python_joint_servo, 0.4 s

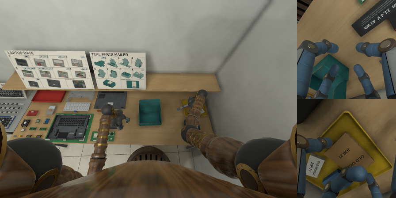R joints -9 17 44 66 -13 -79 -37, 595 -445 40, 1 -1 -100, 100 10 0, 120, tips 0 -55 179, 142 0 161, 0 84 179, 26 0 114. L joints -18 -18 17 114 13 -94 -84, 416 230 149, 4 -14 -99, -4 99 -14, 61, tips 0 42 179, 38 0 179, 0 -38 179, -38 0 179. Torso joints 661. Base. Head 0 60. Camera 101 0 1108, 50 0 -87, 0 -100 0
right.servo_j([-0.157, 0.304, 0.761, 1.157, -0.219, -1.371, -0.637])
right.gripper.move(0.120)
right.move_thumb(0.000, -0.055, 0.179)
right.move_index(0.142, 0.000, 0.161)
right.move_middle(0.000, 0.084, 0.179)
right.move_ring(0.026, 0.000, 0.114)
left.servo_j([-0.307, -0.315, 0.291, 1.994, 0.228, -1.644, -1.472])
left.gripper.move(0.061)
left.move_thumb(0.000, 0.042, 0.179)
left.move_index(0.038, 0.000, 0.179)
left.move_middle(0.000, -0.038, 0.179)
left.move_ring(-0.038, 0.000, 0.179)
torso.move(0.661)
base.move(0.000, 0.000, 0.000)
head.move(0.001, 1.050)

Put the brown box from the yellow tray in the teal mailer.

right.servo_j([-0.137, 0.316, 0.759, 1.101, -0.228, -1.327, -0.640])
right.move_thumb(0.000, -0.054, 0.179)
right.move_index(0.146, 0.000, 0.157)
right.move_middle(0.000, 0.085, 0.179)
left.gripper.move(0.045)
left.move_thumb(0.000, 0.034, 0.179)
left.move_index(0.030, 0.000, 0.179)
left.move_middle(0.000, -0.029, 0.179)
left.move_ring(-0.031, 0.000, 0.179)
head.move(-0.001, 1.049)
